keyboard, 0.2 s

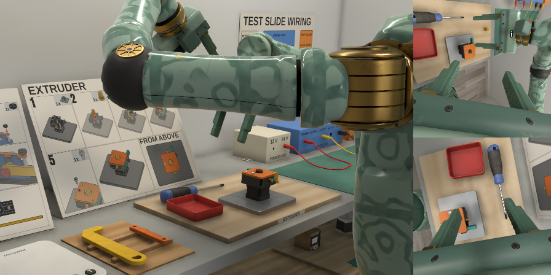R 62 291 1330, -28 91 -31, -73 1 68, 70. L -7 131 1204, 47 72 51, 66 -67 34, 70. Base. Camera 450, 1 22 98, 100 -4 0

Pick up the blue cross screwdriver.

R> a34 f29 s2
